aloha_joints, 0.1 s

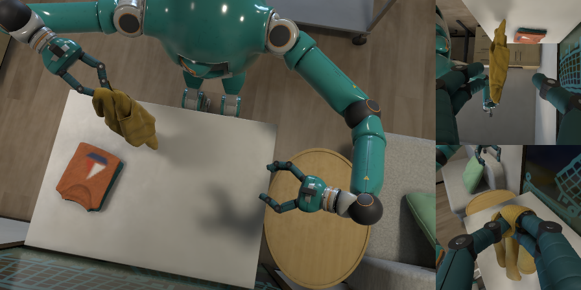R joints 56 93 26 120 -51 71 -90, 378 -193 471, 42 79 -45, 88 -47 1, 0, tips 0 -6 144, 12 4 148, -12 1 147. L joints 91 76 -33 69 -38 101 26, 520 251 357, -15 -85 -51, 99 -17 -1, 60, tips 0 39 145, 12 -38 146, -12 -38 146. Torso joints 405. Base. Camera 615 136 1179, -20 -4 -98, -17 99 -1
[1.588, 1.318, -0.582, 1.211, -0.669, 1.757, 0.449, 0.48, 0.000, 0.039, 0.145, 0.012, -0.038, 0.146, -0.012, -0.038, 0.146, 0.979, 1.618, 0.458, 2.092, -0.890, 1.233, -1.573, 0.00, 0.000, -0.006, 0.144, 0.012, 0.004, 0.148, -0.012, 0.001, 0.147, 0.405, 0.000, 0.000, 0.000]

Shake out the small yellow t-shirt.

[1.586, 1.317, -0.583, 1.210, -0.669, 1.757, 0.448, 0.48, 0.000, 0.039, 0.145, 0.012, -0.038, 0.146, -0.012, -0.038, 0.146, 1.093, 1.531, 0.411, 2.099, -0.958, 1.315, -1.509, 0.00, 0.000, 0.024, 0.124, 0.012, -0.024, 0.130, -0.012, -0.025, 0.131, 0.405, 0.000, 0.000, 0.000]
